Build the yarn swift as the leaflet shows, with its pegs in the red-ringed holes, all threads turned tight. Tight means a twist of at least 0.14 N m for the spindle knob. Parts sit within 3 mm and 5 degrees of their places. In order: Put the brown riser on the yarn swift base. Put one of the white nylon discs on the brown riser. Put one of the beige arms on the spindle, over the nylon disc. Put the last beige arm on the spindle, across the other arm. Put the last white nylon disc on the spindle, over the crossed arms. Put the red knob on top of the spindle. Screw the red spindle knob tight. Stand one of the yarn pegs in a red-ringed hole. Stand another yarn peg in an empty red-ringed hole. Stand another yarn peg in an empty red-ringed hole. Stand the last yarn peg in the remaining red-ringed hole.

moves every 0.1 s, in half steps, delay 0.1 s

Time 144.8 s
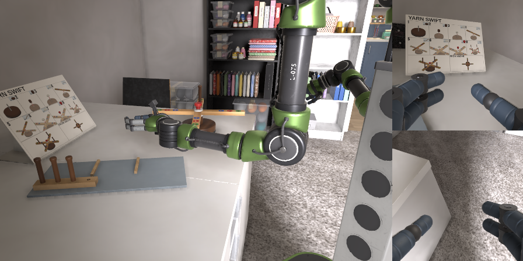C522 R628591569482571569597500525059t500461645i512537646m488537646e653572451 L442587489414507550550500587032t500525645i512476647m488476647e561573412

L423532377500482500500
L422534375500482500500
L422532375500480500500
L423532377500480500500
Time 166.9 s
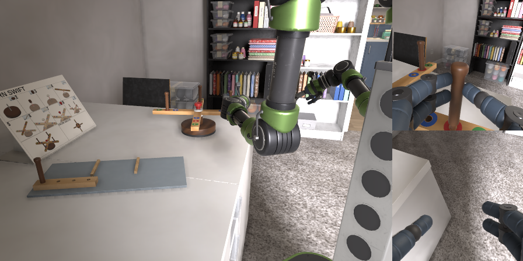C522 R628591569482571569597500525059t500461645i512537646m488537646e653572451 L542584562481508598598500519011t500514645i512486646m488486646e556573420

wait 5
L499498496
hold
hold
hold
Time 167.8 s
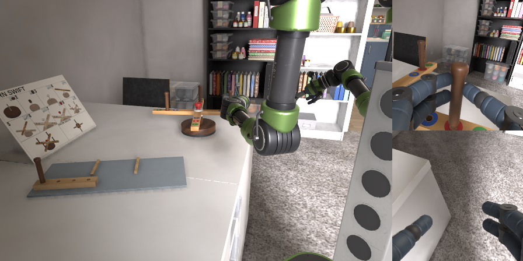C522 R628591569482571569597500525059t500461645i512537646m488537646e653572451 L542585562481508598598500519011t500514645i512486646m488486646e556573420

hold
L501504497
L501510497
L501514497
L499514498t500494498i500506498m500506498
Lt500498499i500502499m500502499
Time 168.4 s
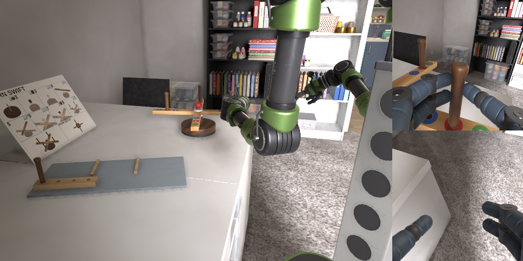C522 R628591569482571569597500525059t500461645i512537646m488537646e653572451 L542586562481508598598500519011t500514645i512486646m488486646e556573420

L499504498t500501500i500499500m500499500
Lt500502500i500498500m500498500
Lt500503500i500497500m500496500
Lt500504500i500496500m500495500
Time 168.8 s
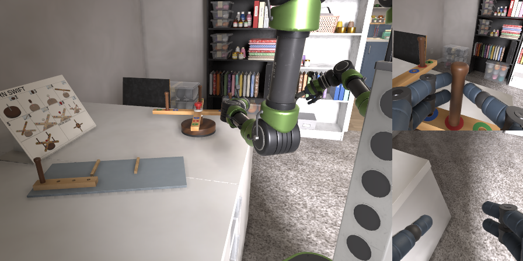C522 R628591569482571569597500525059t500461645i512537646m488537646e653572451 L542587562481508598598500519014t500516645i512485647m488485646e556573421

Lt500507500i500493500m500493500
Lt500506500
Lt500505500
hold
